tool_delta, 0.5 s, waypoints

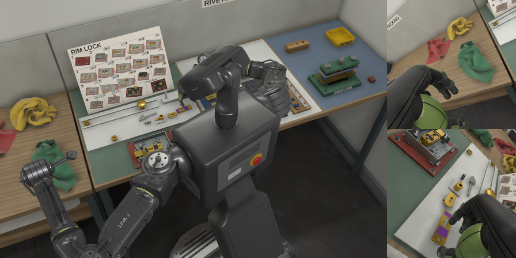R -52 1301 1266, 2 100 2, -90 3 -44, 26, tips 15 18 125, 15 74 126, 6 44 74, -10 40 66, -22 39 60. L -481 1069 693, 0 100 1, 60 0 -80, 36, tips 15 -21 125, 24 -72 126, 6 -72 126, -10 -40 66, -22 -39 60. Base. Camera 2169, -2 76 65, 100 2 0

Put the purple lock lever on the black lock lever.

R500500500500500500536t500473499i500529498m500500499r500500500l500500500 L500500500500500500501i500500500m500500500r500500500l500500500 B500500500
